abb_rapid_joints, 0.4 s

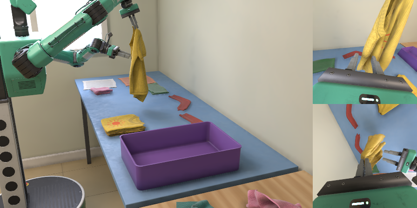R joints 124 7 -97 63 103 -95 159, 681 3 511, 33 -9 -94, -91 22 -34, 3. L joints 61 38 -57 124 22 -66 53, 644 76 328, 87 -39 -31, -41 -91 0, 41. Torso joints 637. Base. Camera 166 -1900 740, 30 89 -34, 95 -32 -2
T_ROB_R: MoveAbsJ [124.3,6.6,-97.5,63.5,102.8,-95.5,158.9], vmax, fine, tool0;
T_ROB_R: g_MoveTo 3.1;
T_ROB_L: MoveAbsJ [61.1,38.0,-56.9,123.6,22.3,-65.6,52.6], vmax, fine, tool0;
T_ROB_L: g_MoveTo 40.7;
Set_torso [637.3];
Set_base [0.0,0.0,0.0];

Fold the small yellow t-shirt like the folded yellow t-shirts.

T_ROB_R: MoveAbsJ [124.4,6.6,-97.4,63.4,102.8,-95.6,158.9], vmax, fine, tool0;
T_ROB_R: g_MoveTo 1.9;
T_ROB_L: MoveAbsJ [60.8,36.3,-58.0,119.9,19.6,-62.4,52.5], vmax, fine, tool0;
Set_base [0.1,0.0,0.0];
